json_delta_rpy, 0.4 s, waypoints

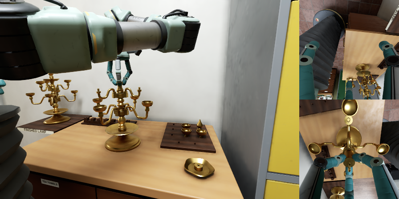R 362 -401 1168, 0 1 -100, -36 93 1, 18, tips 0 -17 146, 15 8 145, -15 8 146. L 429 73 1153, -14 -28 -95, 99 4 -15, 142, tips 0 82 147, 71 -41 147, -71 -41 147. Base. Camera -234 -348 1198, 94 -28 -18, -29 -96 -2

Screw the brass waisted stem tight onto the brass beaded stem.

{"right": {"position": {"x": 0.3, "y": 0.5, "z": 1.4}, "rotation": {"roll": 0.0, "pitch": 0.1, "yaw": -64.3}, "grip": 0.02, "thumb": {"thumb_x": 0.0, "thumb_y": 10.9, "thumb_z": -5.0}, "index": {"index_x": -13.7, "index_y": -4.9, "index_z": -6.8}, "middle": {"middle_x": 11.9, "middle_y": -9.6, "middle_z": -7.7}}, "left": {"position": {"x": 0.0, "y": 0.3, "z": -0.1}}, "base": {"forward": -0.1, "left": -0.1, "turn_left": 0.0}}
